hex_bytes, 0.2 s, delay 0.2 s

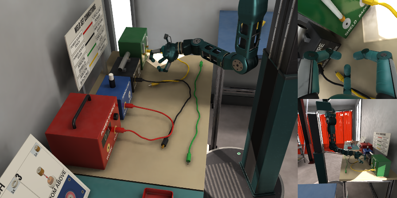R -9 880 1385, -63 73 24, 76 66 -1, 34, tips 0 -25 137, 22 13 136, -22 13 137. Base. Camera 943, -3 62 78, 100 5 0

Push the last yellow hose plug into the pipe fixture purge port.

7777AE78981A8194D1C54800800800800800800800800800800800800
